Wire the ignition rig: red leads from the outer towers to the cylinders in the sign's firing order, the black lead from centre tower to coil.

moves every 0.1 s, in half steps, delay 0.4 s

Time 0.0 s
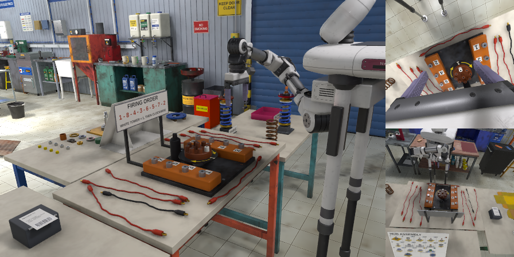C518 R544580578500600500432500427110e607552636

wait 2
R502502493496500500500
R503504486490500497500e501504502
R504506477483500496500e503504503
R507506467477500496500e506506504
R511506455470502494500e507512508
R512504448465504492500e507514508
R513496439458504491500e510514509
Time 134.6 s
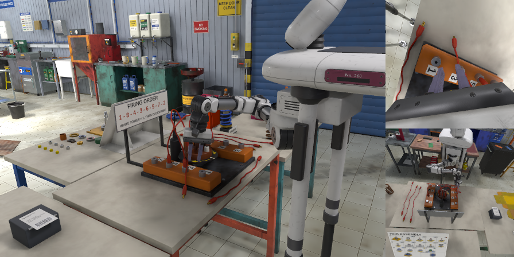C518 R494632545487599494401486497028e568592607

R489540489491516493500
R495532493494510496500
R497520499497504497500
R500512500497502499500
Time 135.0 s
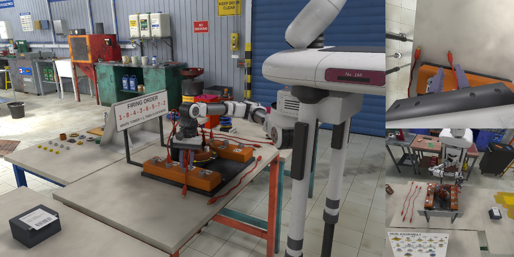C518 R487638538492598481402496518028e561598605

hold
R500502500
hold
hold
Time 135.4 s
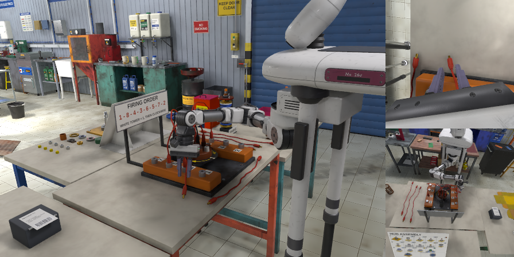C518 R486644537494597477403500525028e561601605

hold
R501520497506498498500
R500540496512496498500
R498548494512496498500
R499544496509498496500
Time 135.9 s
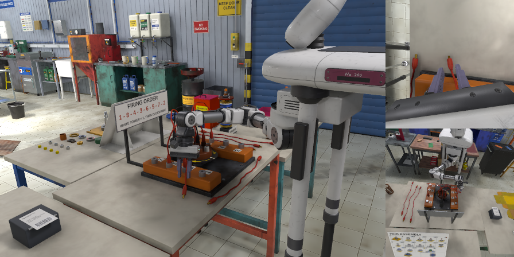C518 R486645537494597477403500525028e561602605

R499538498e490502497
R499534498e494508496
R499528498503500501500e500508500
R499522498e497510497
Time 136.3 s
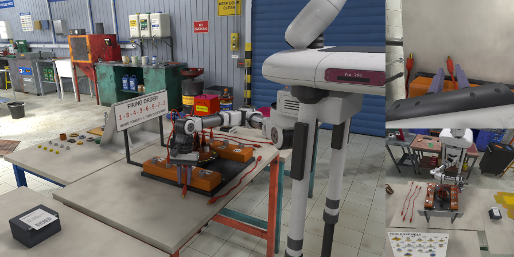C518 R486654536497599484403500523028e557603604

R500514500e499510498
R500508500e499506498
R500506500e503504501
R500502500
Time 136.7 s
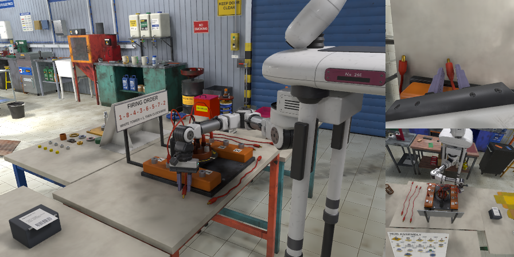C518 R486660536497599486403500523028e557605603

hold
R500500500500500500472
R500500500
hold
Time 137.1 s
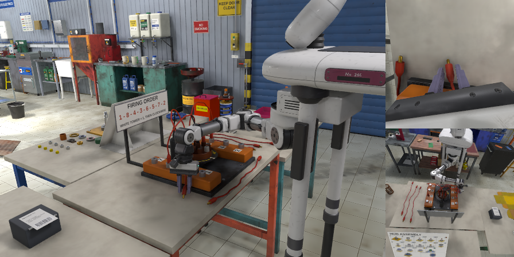C518 R486661536497599486403500523028e557606603

hold
hold
hold
hold
hold
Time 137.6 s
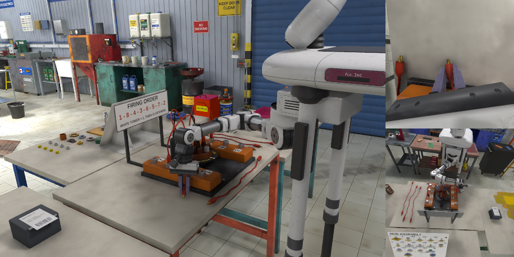C518 R486661536497599486403500523016e557606603

R500476500
R502448499504500499500
R510418498509502495500e483442500
R516400496514504492500e473422496
R520390497518506491500e470414490
R522388500519506488500e476388483
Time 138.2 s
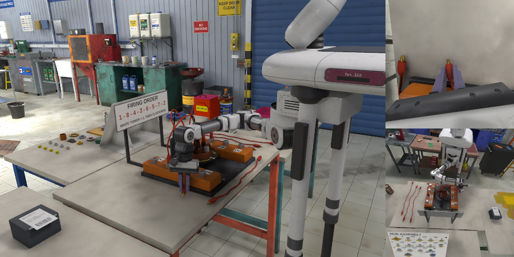C518 R486656536497599487403500523016e556603603

R511390511521506488500e487350471
R494392524524506489500e491350461
R470404539524506489500e484392459
R448420554524508489500e472432461
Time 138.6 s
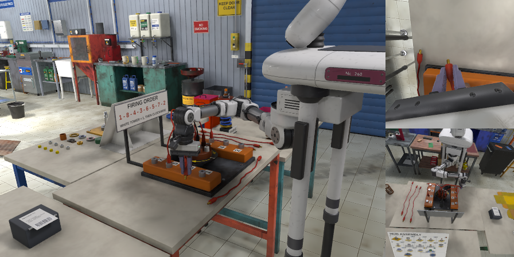C518 R490634536503600499404503527016e551584601

R432440567524508489500e459456460
R424458574524506491500e453470460
R421482578527506492500e449484462
R419504580527506492500e443498462
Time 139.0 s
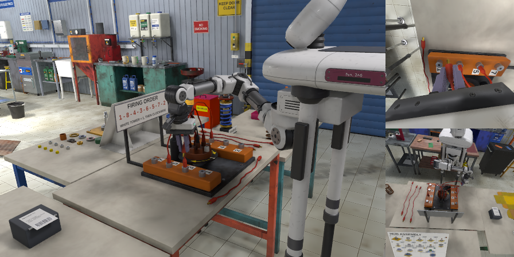C518 R485613544512598515406506532016e547560593

R419524580527506492500e439512464
R423542577528506494500e438526466
R429560572528506496500e441536469
R440570568526504496500e447542473
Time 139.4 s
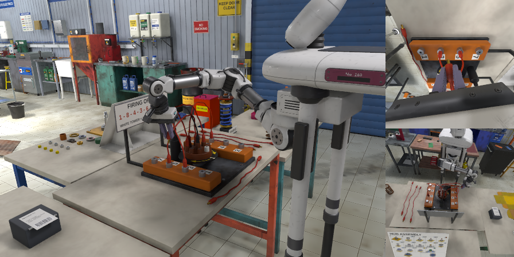C518 R468608560520593532408507538016e536556585

R458572559520502497500e461540483
R478566549516502498500
R494552534513502499500
R500536522508500499500
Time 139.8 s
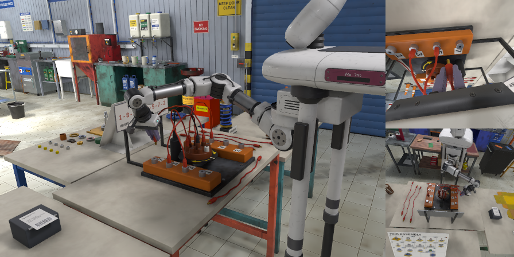C518 R454618575526584547410504544016e523562578

R502520512
R502512506502500499500
R501506504
hold
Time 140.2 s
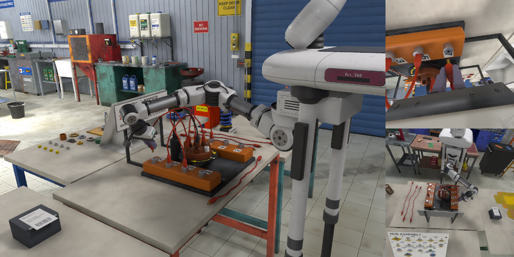C518 R451629583528579554411501545016e520568577

hold
hold
hold
R501510504502500499500
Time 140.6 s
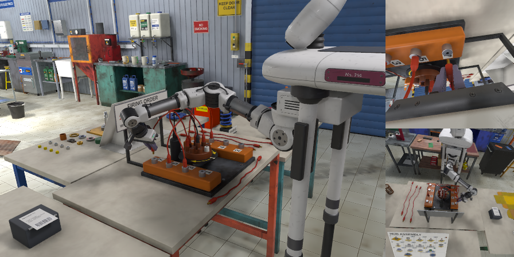C518 R451630583528579555411501545016e520569578

R503520507
R502524506
R501522502
R500518500
R500514500
R500514500499500498500
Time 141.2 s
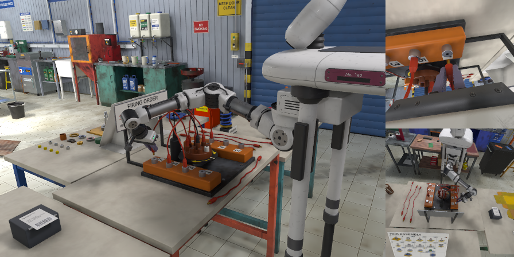C518 R452633584529578556411501545016e520570578

R500514500
hold
R500504500500500500500
hold
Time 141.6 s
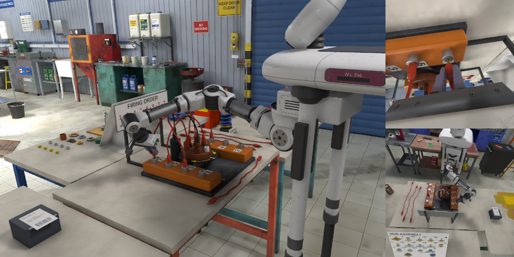C518 R452637585529578556411501545016e519573579

hold
R500510500e499498498
R500518500
R501522502498500501500
R501524502496500501500
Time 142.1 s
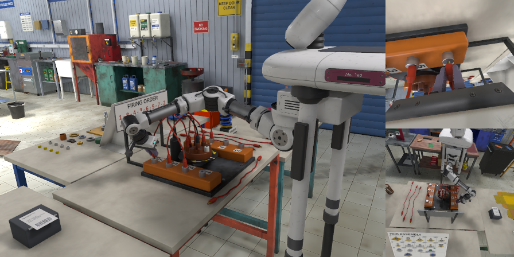C518 R452638585529578556411501545016e519573579

R501518502498500501500
R500516500499500498500
R500516500499500498500
hold
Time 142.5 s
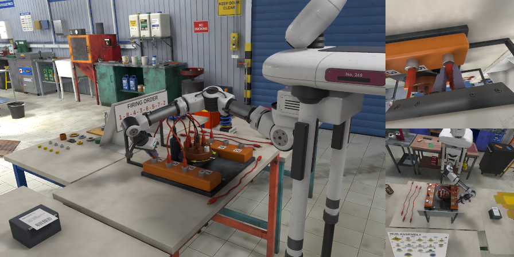C518 R452640585529578555411501545016e519574579

hold
R501508502
R501500502
R500498500
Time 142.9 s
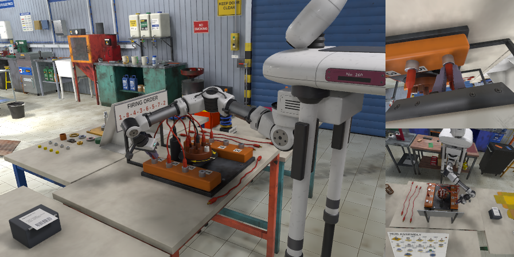C518 R452640584529578556411501545016e519574578

hold
hold
R500500500
R500502500500500500512
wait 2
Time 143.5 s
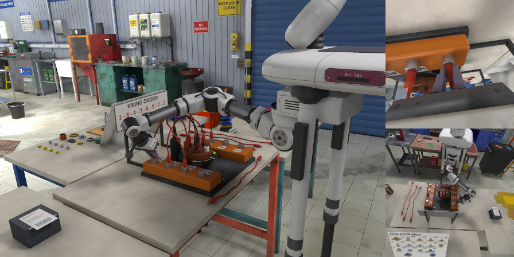C518 R452640585529578555411501545016e519574579

hold
hold
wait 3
R492486484
R486470465497500499500
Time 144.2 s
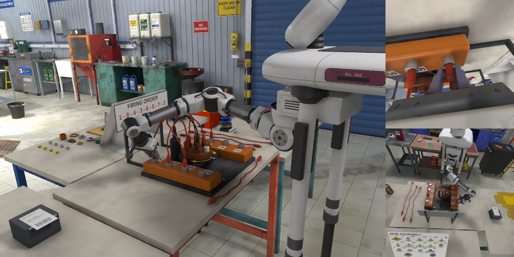C518 R452641585529578555411501545028e519574579

R497456441489494494500e491478482
R518452429477488490500e504470494
R547458426470484488500e528454511
R572470431467484487500e544454526
R584474433466484485500e552464534
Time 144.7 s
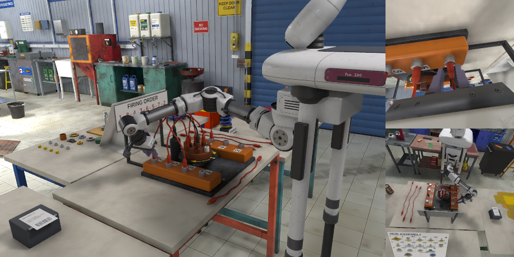C518 R450635578530579553410505544028e517572576

R584474433466484485500e550480534
R583474438467484487500e548488535
R587476443465484488500e549496537
R590480450465484486500e554502539
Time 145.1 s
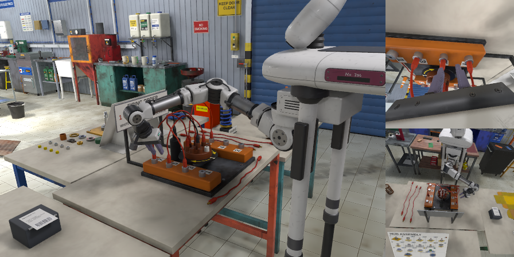C518 R463628563532587538407521530028e525563580

R595484457466482485500
R602486465466482485500
R608488469467484487500
R610488473467484487500
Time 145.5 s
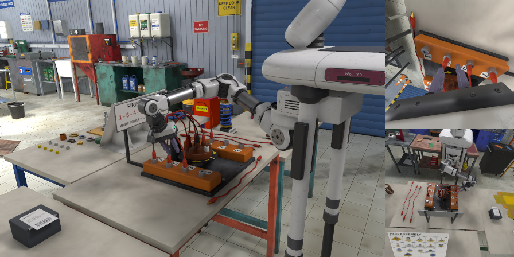C518 R481622550536591520407535511028e536562588

R602488476467484487500e568522536
R575490482470486490500e555504522
R543494490477488492500e538490511
R518498495487494494500e519490504
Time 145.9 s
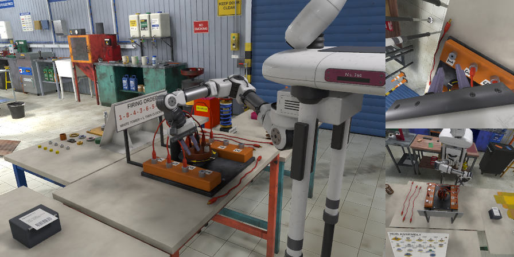C518 R503620543543590504410543490028e549566597

R506500498495498498500e507496502
Re503500501
hold
hold
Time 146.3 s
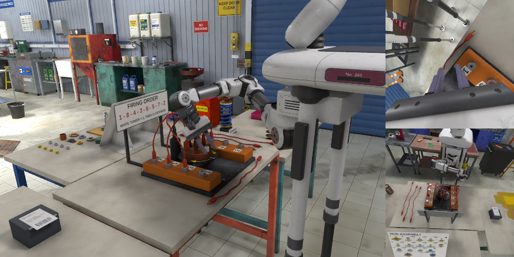C518 R514618541548587494414545475028e558565599

B500498500
B501494500
B501490500
B501486500
B501483500
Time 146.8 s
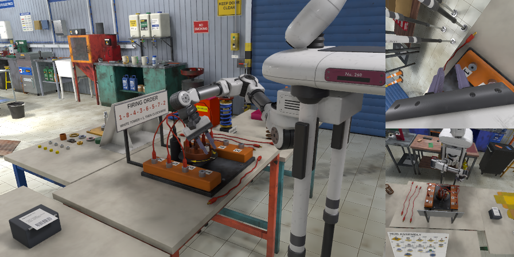C518 R514618541548587493414545475028e558565600

B502479500
B502475500
B502472500
B503469500
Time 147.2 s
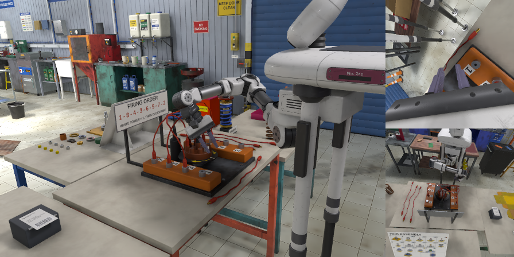C518 R518618545548587493414545475028e561565604

R500500500 B503466500
B503464500
B503462500
B503459500
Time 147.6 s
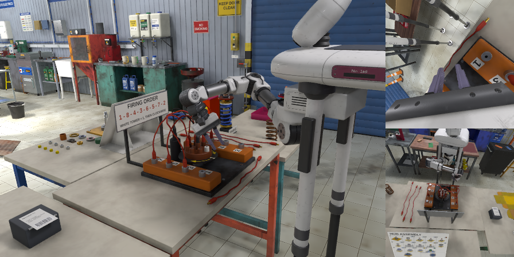C518 R525618554548587493414545475028e569565613

B503457500
B504456500
B504456500
B504455500
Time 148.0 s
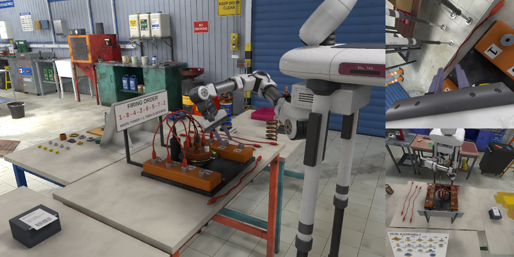C518 R535618567548587493414545475028e579565626

B504455500
B504455500
B503455500
B503456500
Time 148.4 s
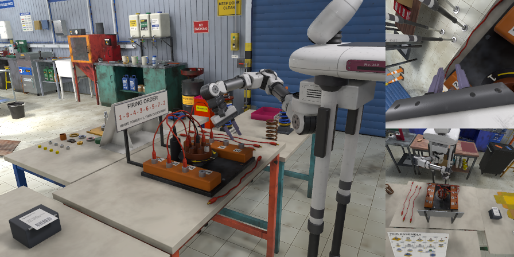C518 R547618581548587493414545475028e591565640

B503457500
B504458500
B503460500
B503463500
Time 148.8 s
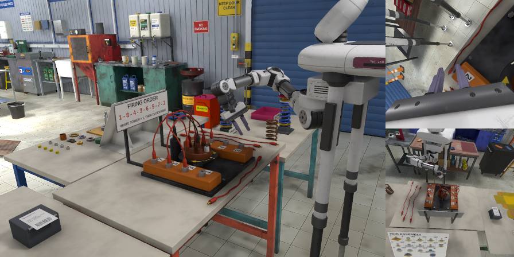C518 R560618596548587493414545475028e603565655

B503466500
B503468500
B502471500
B502474500
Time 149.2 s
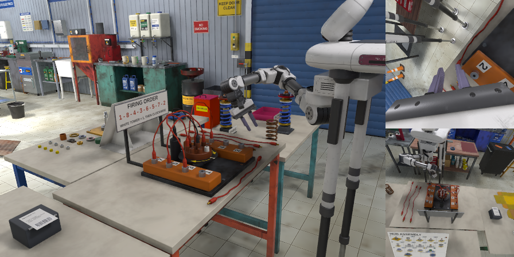C518 R570618610548587493414545475028e614565669

B502477500
B502481500
B501485500
B501489500
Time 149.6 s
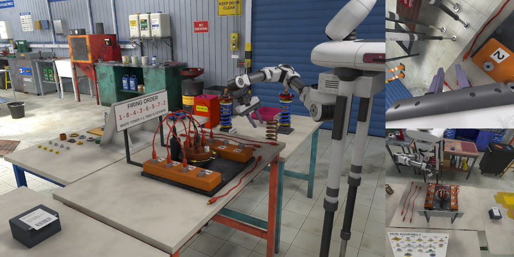C518 R578618620548587493414545475028e622565678

B500492500
hold
hold
hold
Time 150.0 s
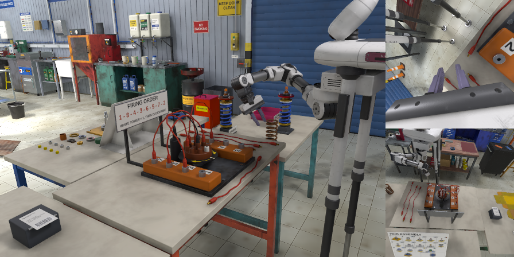C518 R583618625548587493414545475028e626565684

hold
hold
R498504505494496500500
R495510510485494499500
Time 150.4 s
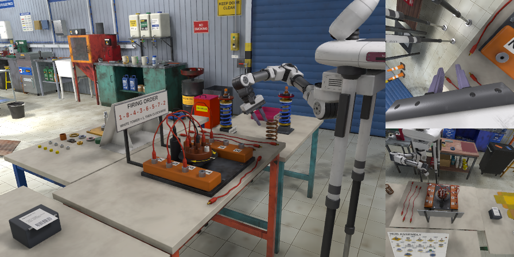C518 R583618625548587493414545475028e627565684

R487526527474490499500e518524512
R480538542468488500500e522524513
R476544550466486500500e520524512
R475546552464486501500e511534511
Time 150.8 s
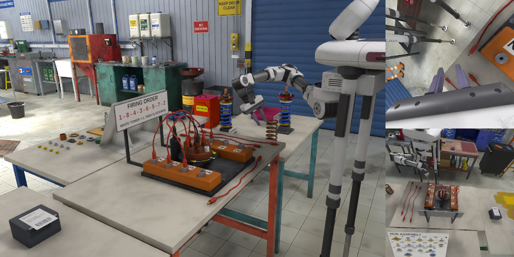C518 R583619626548587490415544471028e628568686

R474546551465484503500e503530507
R476546550467486502500e500530506
R478548549467486502500e488528502
R476548550467486502500e484536502
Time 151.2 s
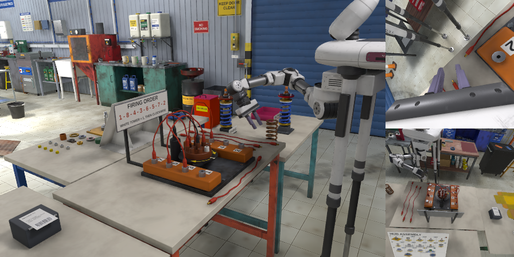C518 R578628636551582473419534453028e631574688

R475544552465486503500e477542500
R475542552467486502500e471534496
R485548538471488503500e475538497
R496554519477490502500e487544499
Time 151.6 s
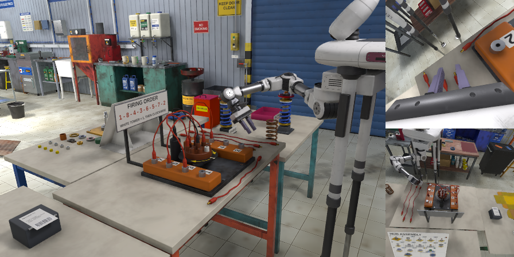C518 R573638647553574458424519438028e630581689

R504548505485494501500
R506534498492496501500
R504518494
R503510497
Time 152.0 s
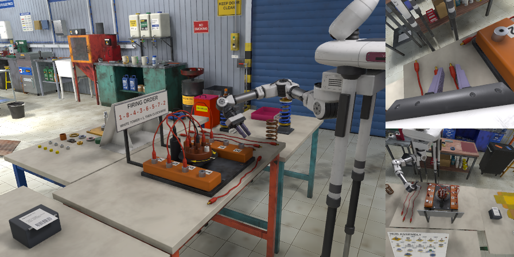C518 R570648655556563447430503429028e625590689

hold
R502502499
hold
R500500500
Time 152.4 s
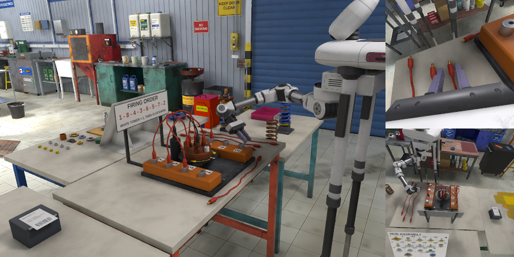C518 R571653654557562446431500427028e625594689

hold
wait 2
R506514493500496500500
R512526487500492500500e496498500
R514532486500492500500
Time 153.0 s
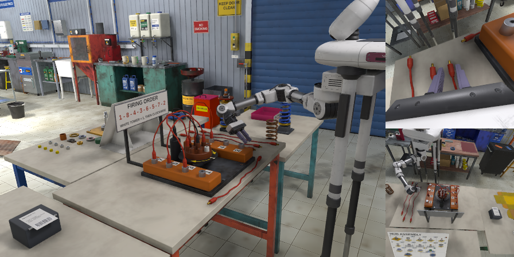C518 R571653654557562446431500428028e625594689

R511530489e496492500
R510526492e496498500
R507518495
R503514497
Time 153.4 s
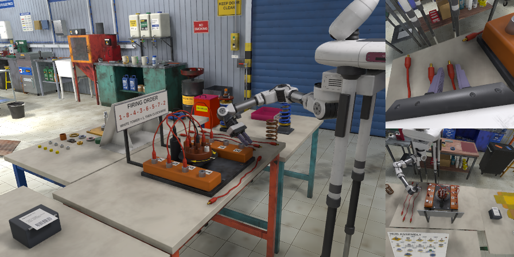C518 R573658652559562448434500425028e625594689

R502508499
R502504499
hold
hold
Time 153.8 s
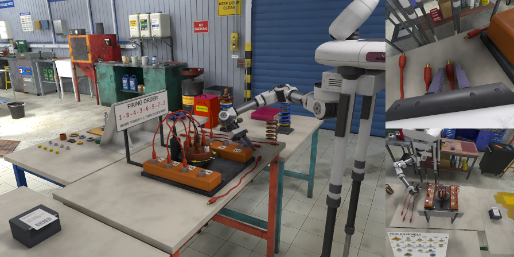C518 R575662651559562449434500424028e625595689

R500500500500500500472
hold
hold
hold
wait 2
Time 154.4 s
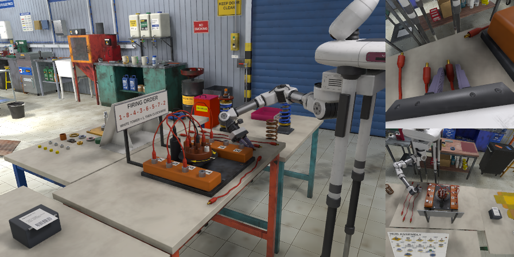C518 R575663651559562449434500425028e625595689

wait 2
R500478500501500502500
R497452497505500507500
R484428487510500515500e513438501
R470416473518498523500
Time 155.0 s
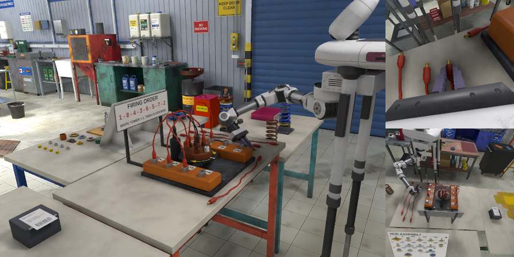C518 R575663651559562449434500424016e625595689

R454422458522498528500
R442434445522498530500
R433446438520498531500e471442479
R430454435520498531500e465444475
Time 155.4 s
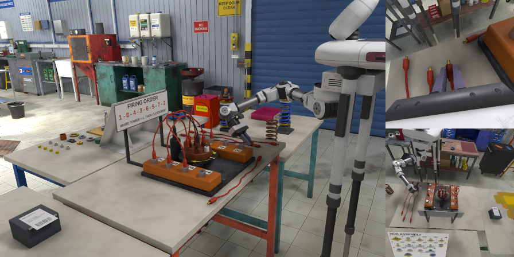C518 R573652649554569452435499424016e627584689

R432460434522500530500e463448471
R432464436523500532500e461458470
R431466439523498532500e458480475
R432468440522498530500e454490475
